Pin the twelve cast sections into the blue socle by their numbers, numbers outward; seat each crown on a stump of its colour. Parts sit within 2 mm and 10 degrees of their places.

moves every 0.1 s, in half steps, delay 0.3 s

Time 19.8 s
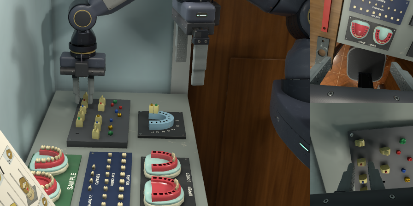C524 R458636561500600500600500503023e525536571 L519578469500600500480500598110e591496447

R502498499500500500496
hold
R502498499500500500497
hold
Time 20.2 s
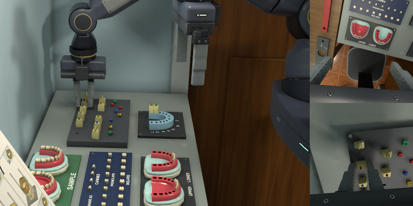C524 R458638561500600499600500503019e524537572 L519578469500600500480500598110e591496447

R502498499500500500497
R502498499
R502490499
R502474499
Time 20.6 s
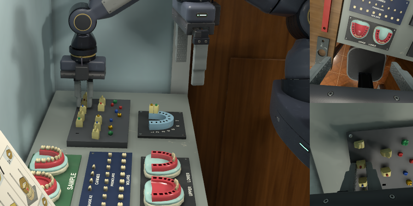C524 R458638561500600500600500503016e524537572 L519578469500600500480500598110e591496447

R512452498500494500500
R526430496500484500500
R555430493500464500500e543436524
R586454488500440500500
R610478484500424500500
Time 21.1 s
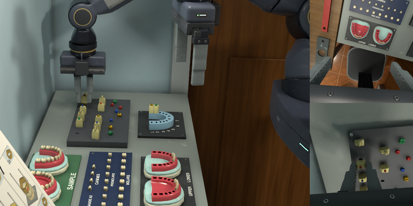C524 R459633561500600500600500504016e526534572 L519578469500600500480500598110e591496447

R619490484500420500500
R619496484500420500500
R617500484499420498500
R614504483499420498500
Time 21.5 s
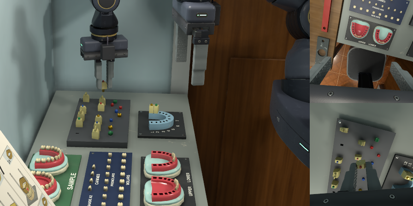C524 R475623559500600500591500541016e537520577 L519578469500600500480500598110e591496447

R604510484500428500500
R582518489500444500500
R550526493499468498500
R520524498499488498500
